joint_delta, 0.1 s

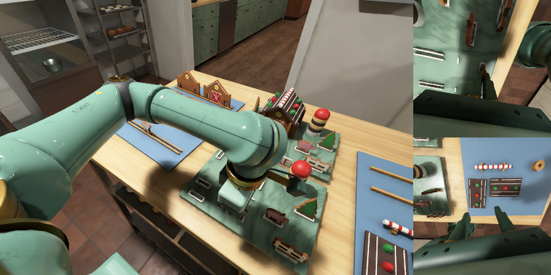R joints 113 51 -89 116 141 -118 90, 447 -214 179, 1 1 -100, 26 -96 -1, 55. L joints 89 34 -84 128 121 -117 42, 371 104 62, 0 0 -100, -100 0 0, 5. Torso joints 264. Base. Head 34 43. Camera 166 47 464, 60 41 -68, 56 -83 0

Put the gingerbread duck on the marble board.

L495501500497494501496501 B500500500
